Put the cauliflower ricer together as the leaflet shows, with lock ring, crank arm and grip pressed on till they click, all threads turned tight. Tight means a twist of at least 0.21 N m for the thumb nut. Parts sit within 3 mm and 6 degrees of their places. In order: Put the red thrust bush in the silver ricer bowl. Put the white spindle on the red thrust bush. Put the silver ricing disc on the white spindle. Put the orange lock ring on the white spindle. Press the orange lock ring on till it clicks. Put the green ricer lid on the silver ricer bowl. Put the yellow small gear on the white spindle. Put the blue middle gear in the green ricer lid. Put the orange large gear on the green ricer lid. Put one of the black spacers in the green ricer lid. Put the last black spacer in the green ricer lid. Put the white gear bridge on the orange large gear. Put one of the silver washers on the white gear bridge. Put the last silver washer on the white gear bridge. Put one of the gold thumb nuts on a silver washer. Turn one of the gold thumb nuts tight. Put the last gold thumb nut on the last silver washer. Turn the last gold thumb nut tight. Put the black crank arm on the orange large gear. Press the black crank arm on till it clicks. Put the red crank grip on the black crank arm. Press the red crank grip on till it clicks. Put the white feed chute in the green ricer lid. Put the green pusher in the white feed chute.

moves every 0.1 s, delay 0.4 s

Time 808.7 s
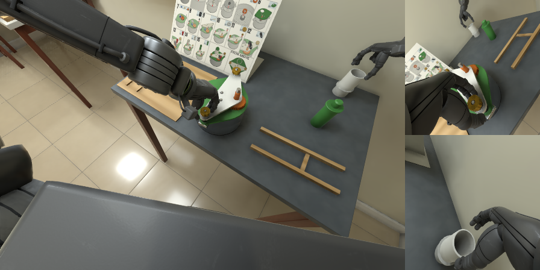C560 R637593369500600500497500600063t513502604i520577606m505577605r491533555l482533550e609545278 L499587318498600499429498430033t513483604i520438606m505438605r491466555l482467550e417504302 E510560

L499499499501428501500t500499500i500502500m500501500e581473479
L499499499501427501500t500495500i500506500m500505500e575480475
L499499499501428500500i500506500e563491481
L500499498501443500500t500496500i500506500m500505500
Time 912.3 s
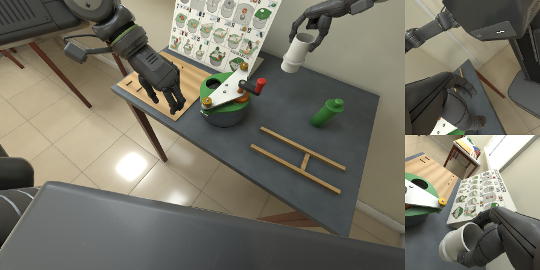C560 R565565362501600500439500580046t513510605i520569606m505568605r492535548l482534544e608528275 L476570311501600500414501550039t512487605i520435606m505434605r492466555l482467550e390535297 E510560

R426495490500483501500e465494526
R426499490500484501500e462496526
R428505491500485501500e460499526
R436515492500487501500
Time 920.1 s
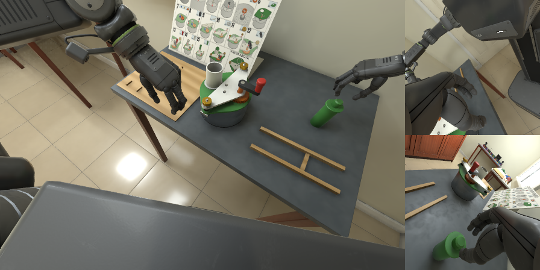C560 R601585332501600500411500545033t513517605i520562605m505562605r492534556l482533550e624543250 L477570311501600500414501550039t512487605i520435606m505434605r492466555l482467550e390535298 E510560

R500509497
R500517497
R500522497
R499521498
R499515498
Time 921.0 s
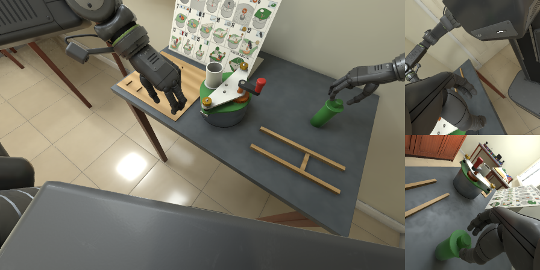C560 R600591332500600500411500545033t513517605i520562605m505562605r492534556l482533550e624545250 L477570311501600500414501550039t512487605i520435606m505434605r492466555l482467550e390535298 E510560

Rt500507500i500492500m500493501
Rt500506499i500497500m500498500r500500499l500500499
Rt500510497i499496498m500497498r500500497l500500498
Rt501512496i499495498m500496497l501500498
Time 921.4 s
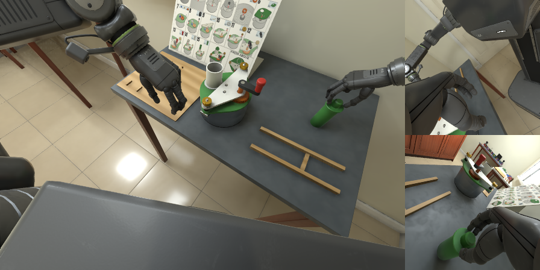C560 R600593332501600500411500545032t513517605i520562605m505561605r492534556l482533550e624545250 L477570311501600500414501550039t512487605i520435606m505434605r492466555l482467550e390535298 E510560

R499497499t501510497m500495498l501500498
R498489499i499494499r500500498l501501498
R495479500r500500498
R485466503r500500498l500500498
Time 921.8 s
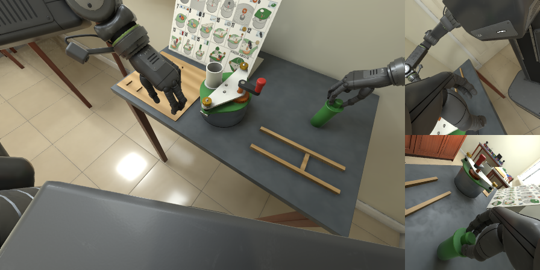C560 R600593332501600500411500545019t513524604i520556605m505556605r492534555l482533549e624545250 L477570311501600500414501550039t512487605i520435606m505434605r492466555l482467550e390535298 E510560

R472456506r500500498l500500498
R459452509e493482517
R451453511r500500498l500500498e490479523
R445455513
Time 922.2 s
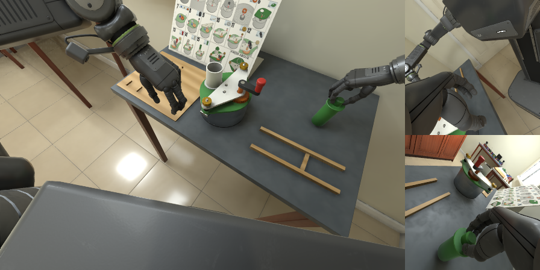C560 R600591332501600500411500545018t513525604i520556605m505555604r492534552l483534547e624545250 L477570311501600500414501550039t512487605i520435606m505434605r492466555l482467550e390535298 E510560

R443458514
R441460514500500501500r499501498l500501499
R439462514
R438464514e476477534
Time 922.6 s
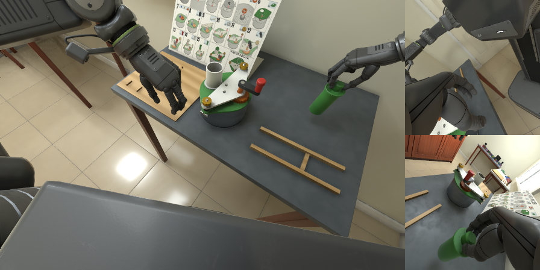C560 R589577335501600500411501545018t513525604i520556605m505555604r492534550l482534545e622540254 L477570311501600500414501550039t512487605i520435606m505434605r492466555l482467550e390535298 E510560

R437466514e473475533
R437467514
R436469515
R436470515r500501499l500501500
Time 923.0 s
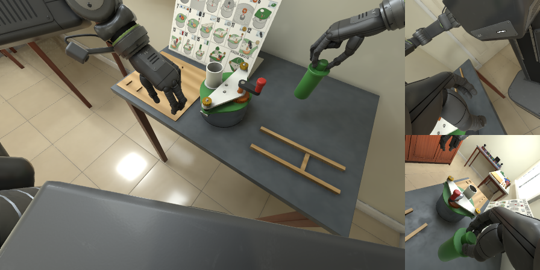C560 R571564340501600500411501545018t513525604i520556605m505555604r491535548l482534543e617534263 L477570311501600500414501550039t512487605i520435606m505434605r492466555l482467550e390535298 E510560

R435472515e459478533
R434474515e455478532
R433476515e451479531
R433480516e448483530
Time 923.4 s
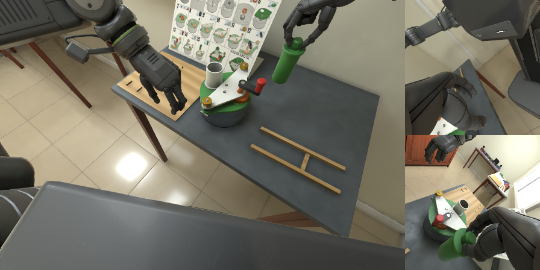C560 R551553345500600500411500545018t513525604i520556605m505555604r491535547l482534543e608526274 L477570311501600500414501550039t512487605i520435606m505434605r492466555l482467550e390535298 E510560

R434486515e447487527
R442498513
R453510510
R471520506
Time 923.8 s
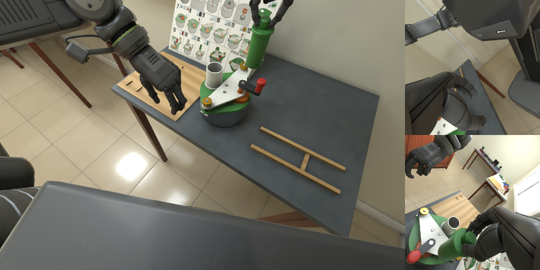C560 R531545350501600499411501545018t513525604i520556605m505555604r491536547l482535543e595519284 L477570311501600500414501550039t512487605i520435606m505434605r492466555l482467550e390535297 E510560

R486525503
R496520500
hold
hold
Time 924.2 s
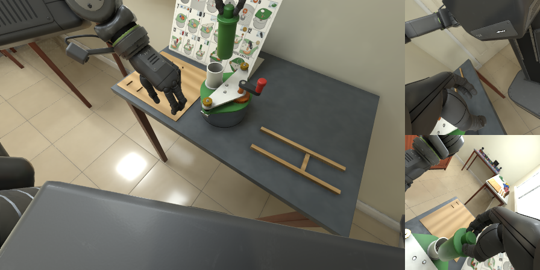C560 R511543355501600500411501545018t513525604i520556605m505555604r491536547l482535543e580516292 L477570311501600500414501550039t512487605i520435606m505434605r492466555l482467550e391535297 E510560

R500501498
hold
hold
hold
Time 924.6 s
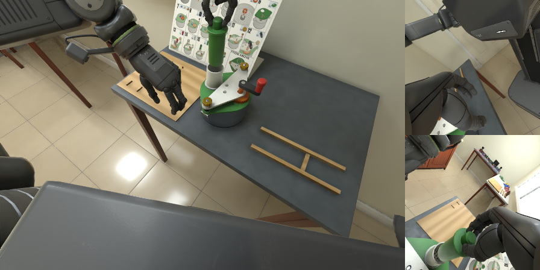C560 R508550356500600500411500545018t513525604i520556605m505555604r491536547l482535543e578519294 L477570311501600500414501550039t512487605i520435606m505434605r492466555l482467550e390535297 E510560

hold
R502499498
R503499498
hold
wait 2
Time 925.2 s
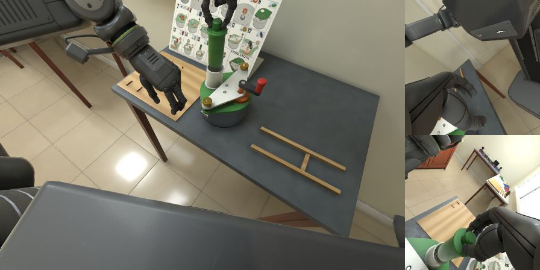C560 R507550356500600500411500545018t513525604i520556605m505555604r491536547l482535543e579519294 L477570311501600500414501550039t512487605i520435606m505434605r492466555l482467550e390535297 E510560

hold
R501503497499500501500
R501506496499500502500
R502510496499500502500
R502511497
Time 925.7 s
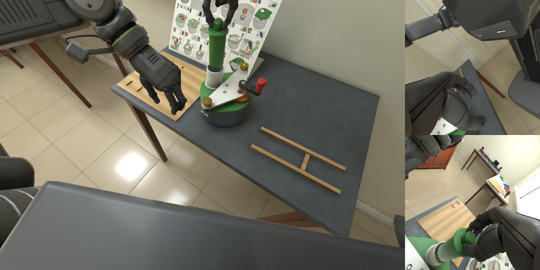C560 R508550356500600500411500545018t513525604i520556605m505555604r491536547l482535543e579519293 L477570311501600500414501550039t512487605i520435606m505434605r492466555l482467550e390535297 E510560

R501514498
R501516499e503506501
R500522499e503507501
R501527498
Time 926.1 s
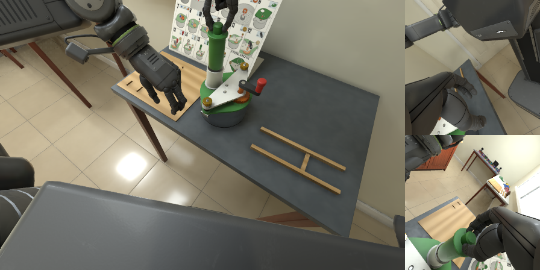C560 R508552355499600499411499545018t513525604i520556605m505555604r491536547l482535543e580520293 L477570311501600500414501550039t512487605i520435606m505434605r492466555l482467550e390535297 E510560

R500531498
R501533498
R501534498
R501533498t502509498i499493498m499496499r500501500
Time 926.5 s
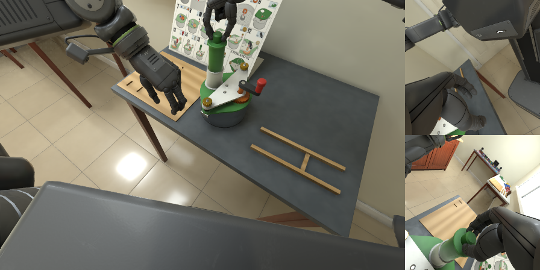C560 R508558355498600499411499545018t513525604i520556605m505555604r491536547l482535543e582522294 L477571311501600500414501550039t512487605i520435606m505434605r492466555l482467550e390535297 E510560

R500528498
R500522498e501509502
R500513498500500501500e500504501
Re499501501
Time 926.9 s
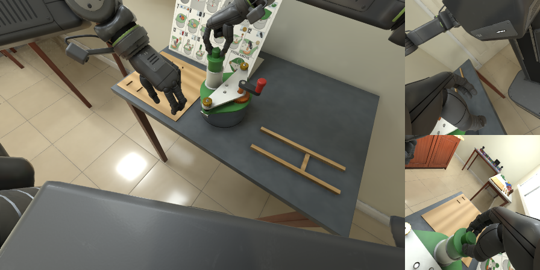C560 R508569355498600499411499545018t513525604i520556605m505555604r491536547l482535543e583527295 L477570311501600500414501550039t512487605i520435606m505434605r492466555l482467550e390535297 E510560

hold
hold
hold
R501499499t501508498i500495499m500498500
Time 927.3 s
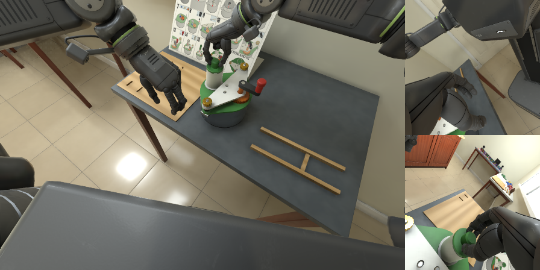C560 R508576355498600499411499545018t513525604i520555605m504555604r491536547l482535543e584530295 L477571311501600500414501550039t512487605i520435606m505434605r492466555l482467550e390535297 E510560

R501498499t500503500i500498500m500499500
Rt500499500i500501500m500501500
Rt500499500
Rt500498500i500502500m500502500
Rt500498500i500503500m500503500
Rt500494500i500506500m500506500r500499501l500499501
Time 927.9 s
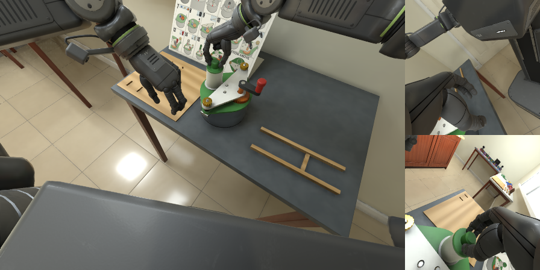C560 R508576355498600499411498545018t513525604i520556605m504555605r491536547l482535543e584530295 L477570311501600500414501550039t512487605i520435606m505434605r492466555l482467550e390535297 E510560

R501498498t500493500i500506500m500506500r500500503l500500502
R501488498t500494500m501505500r500499504l500499503
R504477497r500497504l501498505
R515468490500499500500r500498504
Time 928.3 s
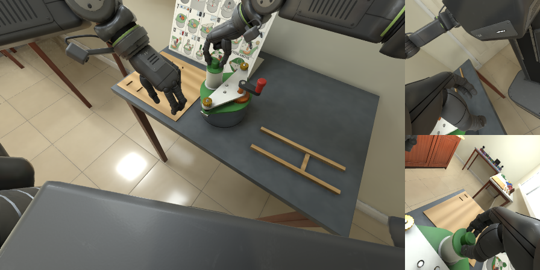C560 R508576355498600499411498545023t513522605i520558605m504557605r491536547l482535543e584530295 L477570311501600500414501550039t512487605i520435606m505434605r492466555l482467550e390535297 E510560

R528464482t500498500i500501500m500502500r500499504l500500502
R543469473500498499500t500493500i500507500m500507500l500500502
R553476467500497499500t500487500i500512500m500512500e543494468
R559485464500496499500t500483500i500516500m500516500r500500501e547500463
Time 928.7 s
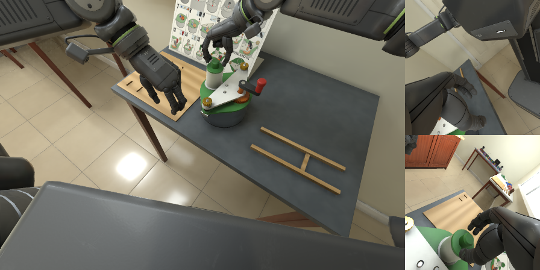C560 R508573355497600499411498545036t513516605i520564605m505564605r492535551l482534546e584529295 L477571311501600500414501550039t512487605i520435606m505434605r492466555l482467550e390535297 E510560

R562491462500496499500t500482499i500517499m500517500e548504458
R563496461500496499500t500486498i500513498m500514500e546509456
R563500461500496499500i500508499e543512454
R563504461500496499500e540515452
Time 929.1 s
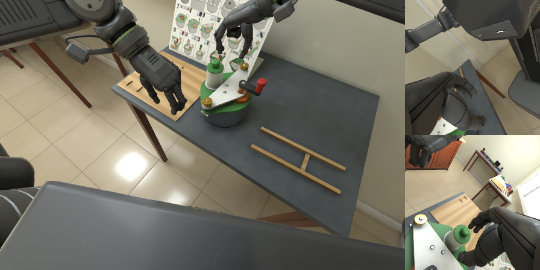C560 R519563349498600499410499543049t513509605i520570606m505571605r492534555l482533550e594526288 L477570311501600500414501550039t512487605i520435606m505434605r492466555l482467550e390535297 E510560

R562508461500496499500e536517451
R561514462e532519450
R557518464499497499500
R546521470
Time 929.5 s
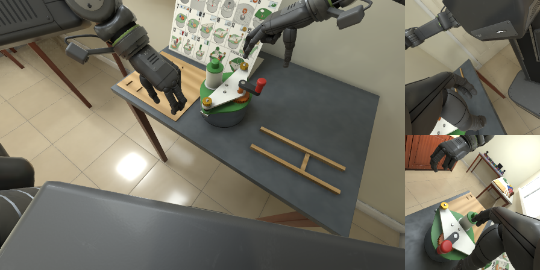C560 R539561337499600500408499540081t513491603i520588604m505589605r492534555l482533550e609527274 L477570311501600500414501550039t512487605i520435606m505434605r492466555l482467550e390535297 E510560

R534522478499498499500
R520516487
hold
hold
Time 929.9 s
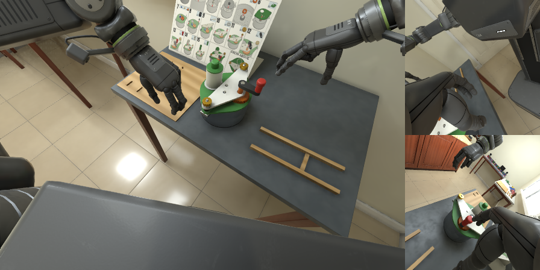C560 R556564327499600501407499537081t513490603i520589604m505590605r492534555l482533550e620533258 L477571311501600500414501550039t512487605i520435606m505434605r492466555l482467550e390535298 E510560

R500501498
hold
hold
hold
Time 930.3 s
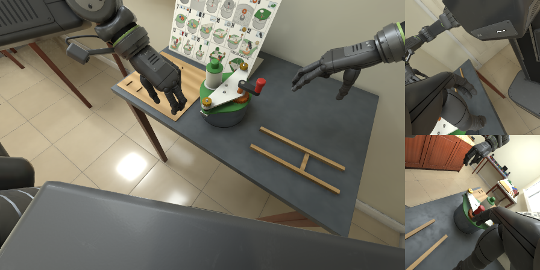C560 R566570320500600500406500535081t513489603i520589604m505590605r492534555l482533550e623537250 L477571311501600500414501550039t512487605i520435606m505434605r492466555l482467550e390535298 E510560

hold
hold
R499500500
hold
hold
R499499499
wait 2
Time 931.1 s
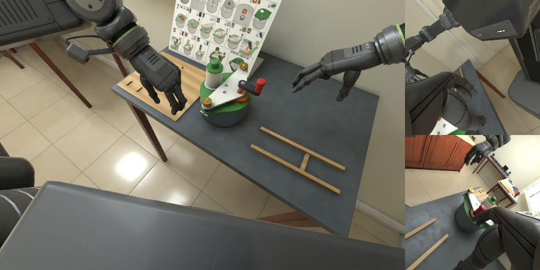C560 R567571320500600500406500535081t513489603i520589604m505590605r492534555l482533550e623538250 L477571311501600500414501550039t512487605i520435606m505434605r492466555l482467550e390535298 E510560

hold
hold
hold
hold
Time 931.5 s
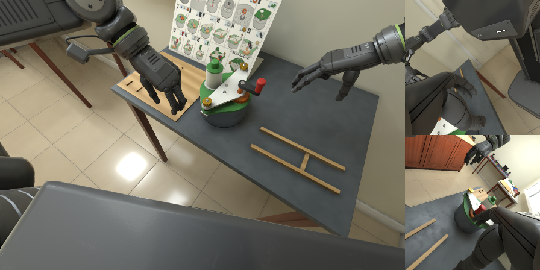C560 R566571320500600500406500535081t513489603i520589604m505590605r492534555l482533550e623538250 L477571311501600500414501550039t512487605i520435606m505434605r492466555l482467550e390535298 E510560

hold
hold
hold
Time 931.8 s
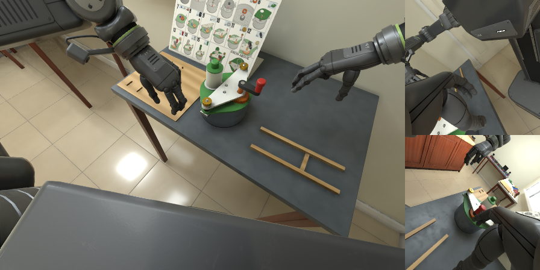C560 R566571320500600500406500535081t513489603i520589604m505590605r492534555l482533550e623538250 L477571311501600500414501550039t512487605i520435606m505434605r492466555l482467550e390535298 E510560

hold
hold
hold
hold
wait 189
done
